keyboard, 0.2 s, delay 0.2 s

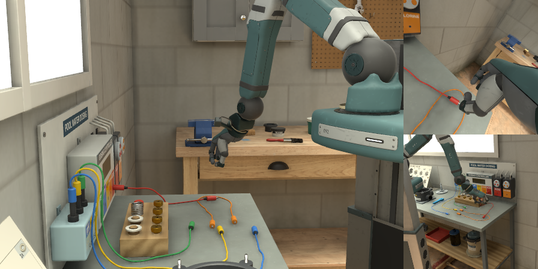R 39 353 1473, -24 97 -8, -32 0 95, 13, tips 18 27 106, 18 67 108, 6 43 74. Base. Camera 463, 0 17 99, 100 0 0

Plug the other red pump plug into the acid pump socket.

> f16
